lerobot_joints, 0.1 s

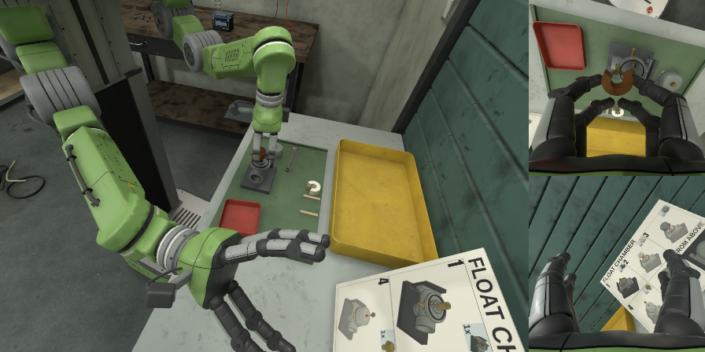R joints 25 -33 96 23 123 -31 37, 671 -357 293, 99 -1 11, 9 -59 -80, 126, tips 18 -74 147, 18 74 147, -18 74 147, -18 -74 147. L joints -26 -12 77 49 117 152 74, 464 10 151, 0 0 -100, -36 93 0, 37, tips 19 27 146, 18 -26 146, -18 -10 142, -18 9 142. Torso joints 728. Base. Camera 657 -460 591, -26 64 -72, 90 43 7
{"right_j1.pos": 24.8, "right_j2.pos": -33.3, "right_j3.pos": 95.8, "right_j4.pos": 22.6, "right_j5.pos": 122.9, "right_j6.pos": -31.2, "right_j7.pos": 37.1, "right_grip.pos": 100, "right_thumb_x.pos": 18.4, "right_thumb_y.pos": -74.0, "right_thumb_z.pos": 146.6, "right_index_x.pos": 18.4, "right_index_y.pos": 73.9, "right_index_z.pos": 146.6, "right_middle_x.pos": -18.4, "right_middle_y.pos": 73.9, "right_middle_z.pos": 146.6, "right_ring_x.pos": -18.4, "right_ring_y.pos": -73.8, "right_ring_z.pos": 146.7, "left_j1.pos": -26.2, "left_j2.pos": -12.0, "left_j3.pos": 76.9, "left_j4.pos": 49.2, "left_j5.pos": 116.8, "left_j6.pos": 151.6, "left_j7.pos": 74.4, "left_grip.pos": 30, "left_thumb_x.pos": 18.9, "left_thumb_y.pos": 26.8, "left_thumb_z.pos": 146.4, "left_index_x.pos": 18.4, "left_index_y.pos": -26.4, "left_index_z.pos": 146.1, "left_middle_x.pos": -18.4, "left_middle_y.pos": -10.3, "left_middle_z.pos": 142.1, "left_ring_x.pos": -18.4, "left_ring_y.pos": 9.2, "left_ring_z.pos": 141.7, "t1.pos": 728.1, "forward.pos": 0.0, "left.pos": 0.0, "turn_left.pos": 0.0}

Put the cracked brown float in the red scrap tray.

{"right_j1.pos": 24.9, "right_j2.pos": -33.4, "right_j3.pos": 96.3, "right_j4.pos": 22.4, "right_j5.pos": 122.5, "right_j6.pos": -31.2, "right_j7.pos": 37.5, "right_grip.pos": 100, "right_thumb_x.pos": 18.4, "right_thumb_y.pos": -73.8, "right_thumb_z.pos": 146.7, "right_index_x.pos": 18.4, "right_index_y.pos": 73.6, "right_index_z.pos": 146.7, "right_middle_x.pos": -18.4, "right_middle_y.pos": 73.6, "right_middle_z.pos": 146.7, "right_ring_x.pos": -18.4, "right_ring_y.pos": -73.6, "right_ring_z.pos": 146.7, "left_j1.pos": -31.4, "left_j2.pos": -2.9, "left_j3.pos": 70.2, "left_j4.pos": 46.7, "left_j5.pos": 116.9, "left_j6.pos": 151.4, "left_j7.pos": 96.3, "left_grip.pos": 18, "left_thumb_x.pos": 18.9, "left_thumb_y.pos": 14.4, "left_thumb_z.pos": 143.1, "left_index_x.pos": 18.4, "left_index_y.pos": -8.4, "left_index_z.pos": 141.0, "left_middle_x.pos": -18.4, "left_middle_y.pos": -9.5, "left_middle_z.pos": 141.6, "left_ring_x.pos": -18.4, "left_ring_y.pos": 9.1, "left_ring_z.pos": 141.7, "t1.pos": 725.9, "forward.pos": -0.1, "left.pos": 0.1, "turn_left.pos": 0.0}
